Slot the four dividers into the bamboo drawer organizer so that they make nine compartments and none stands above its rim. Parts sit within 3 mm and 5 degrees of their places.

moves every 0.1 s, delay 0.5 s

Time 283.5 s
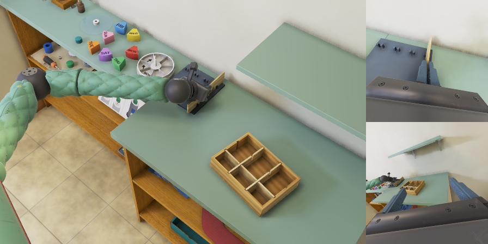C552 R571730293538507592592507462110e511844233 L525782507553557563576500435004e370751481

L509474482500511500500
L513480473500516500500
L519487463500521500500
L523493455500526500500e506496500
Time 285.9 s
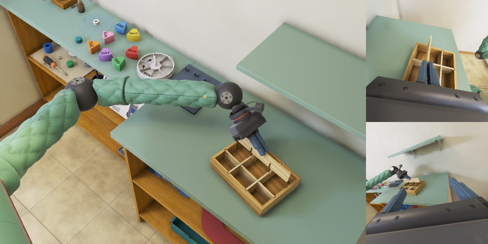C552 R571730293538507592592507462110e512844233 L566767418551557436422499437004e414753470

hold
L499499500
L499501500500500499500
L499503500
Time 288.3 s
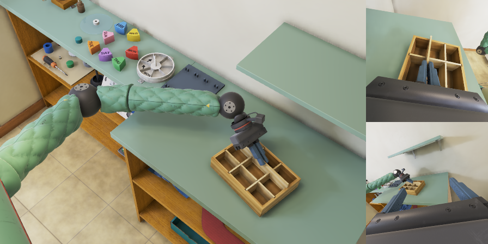C552 R571730293538507592592507462110e511844233 L567778417550557435421500439004e414758469

L499504500
L499503500
L499502499
hold
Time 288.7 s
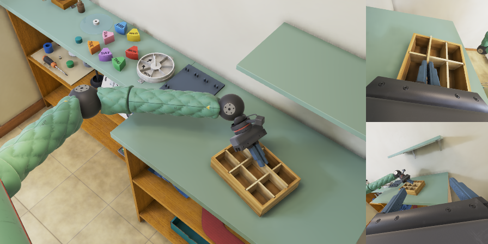C552 R571730293538507592592507462110e511844233 L567780417550557435421500439004e414759468

L498499500
hold
hold
L499499500500500500532
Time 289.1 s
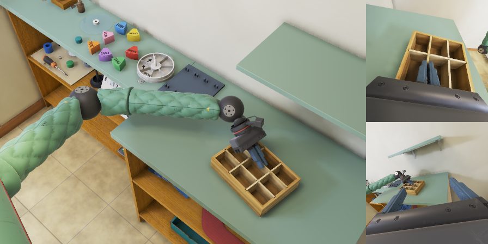C552 R571730293538507592592507462110e511844233 L567782417550557435421500439004e414761468

hold
hold
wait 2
L498496499
L498492500
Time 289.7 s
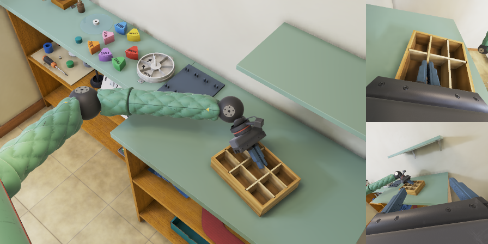C552 R571730293538507592592507462110e511844233 L567782417550557435421500439018e414761468

L499487500
L498482500
L494476499
L489472498500500500540
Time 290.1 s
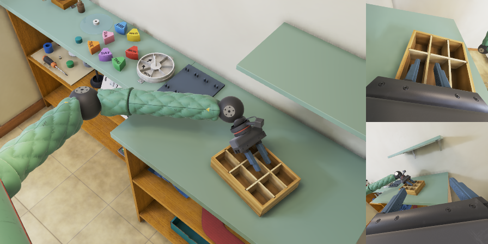C552 R571730293538507592592507462110e511844233 L567782417550557435421500439036e414761468

L481469497500500500540
L473469496500500500540
L465467496500500500540
L462469495500500500526
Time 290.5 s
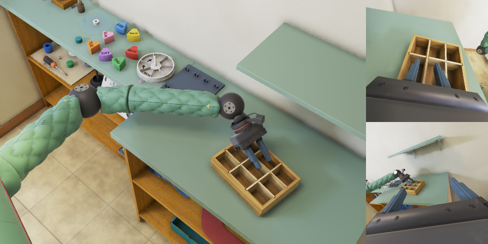C552 R571730293538507592592507462110e511844233 L566775417550557435421500439036e414757469

L464473495
L470479496e481491507
L480486497e488495504
L487490498e493499502
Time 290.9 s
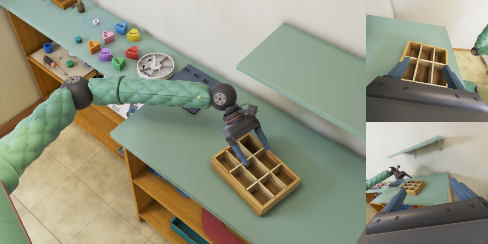C552 R571730293538507592592507462110e511844233 L555762415551557436421500438105e405751474

L493495499e499502500
Le501500500
hold
hold
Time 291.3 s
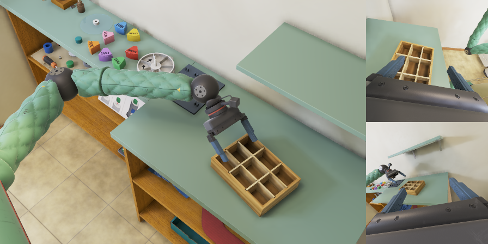C552 R571730293538507592592507461110e511844233 L542753414551557436421500438110e395746478

hold
hold
hold
hold
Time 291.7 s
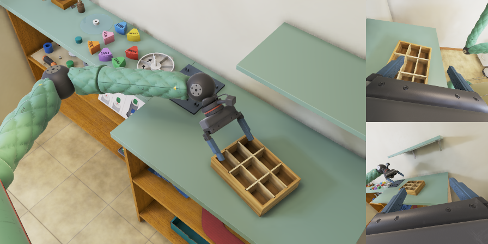C552 R571730293538507592592507462110e512844233 L542753414550557435421500438110e393745478

hold
hold
hold
hold
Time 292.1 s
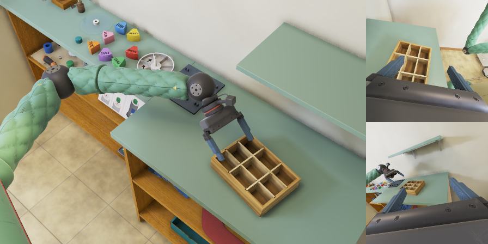C552 R571730293538507592592507462110e512844233 L542753414550557435421500438110e393745478

hold
hold
hold
